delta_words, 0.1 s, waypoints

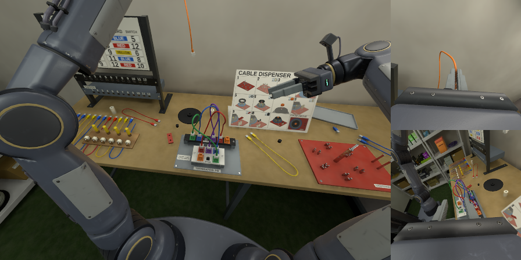R 244 249 391, -89 45 5, 21 31 93, 40. L -38 -1 594, 34 11 93, 90 -31 -29, 4. Base. Camera 594, 0 73 68, 100 0 0

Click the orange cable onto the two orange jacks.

R down 1 tipaway 0 L down 1 away 1 tipaway 0 close 4 B444493510
